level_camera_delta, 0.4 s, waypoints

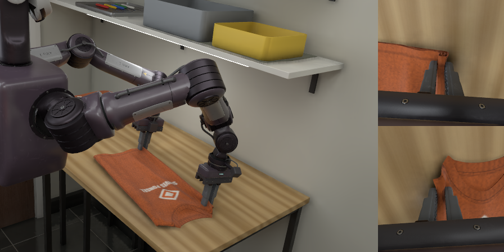R 129 697 1121, -14 99 -9, -81 -17 -55, 12. L -107 696 1469, -14 98 -10, 82 17 55, 12. Base. Camera 722, 4 37 93, 99 -10 0

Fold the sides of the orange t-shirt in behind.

R501498502499500501529 L501499501501500501506 B500499500
